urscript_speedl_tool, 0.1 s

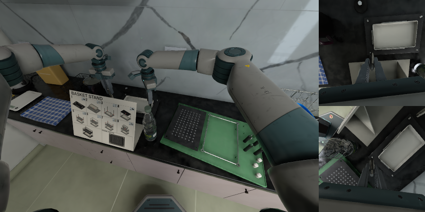R -62 491 519, -1 100 0, -34 0 94, 17. L -332 486 601, -1 100 0, 98 1 -18, 17. Base. Head 0 46. Camera 1529, 0 72 69, 100 0 0

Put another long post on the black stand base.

speedl(in_tool([0.019, 0.007, 0.001, 0.00, 0.00, 0.00]), a=5) # right
rq_move(254) # right
speedl(in_tool([-0.003, -0.020, 0.007, 0.00, 0.00, 0.00]), a=5) # left
rq_move(255) # left
set_base([0.001, 0.003, 0.01])
set_head([0.00, 0.00])
